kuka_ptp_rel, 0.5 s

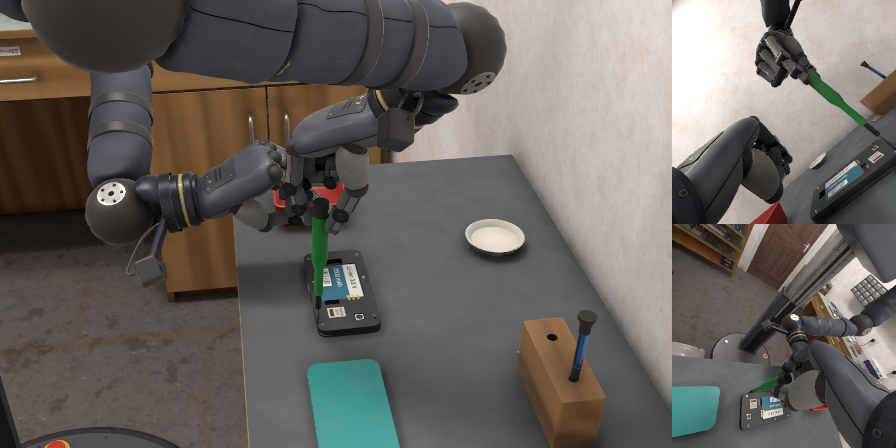R joints 70 32 -96 74 115 -90 -125, 447 -162 1025, -6 7 -100, -95 31 8, 1, tips 19 37 124, 18 62 125, 7 45 63, -10 43 56, -22 42 51. L joints 14 -2 -84 63 -82 -92 103, 435 -49 961, 83 26 -49, -51 2 -86, 0, tips 21 -44 81, 17 -48 124, 6 -44 74, -10 -40 66, -23 -38 60. Torso joints 921. Base. Camera 509 -868 1489, -6 83 -56, 100 7 -1

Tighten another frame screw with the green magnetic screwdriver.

R: PTP_REL {A1 -0.02, A2 0.00, A3 0.00, A4 -0.06, A5 -0.01, A6 0.00, A7 -0.06}
R: GRIP(0.0)
R: SET_thumb({thumb_x -1.4, thumb_y 0.0, thumb_z 0.0})
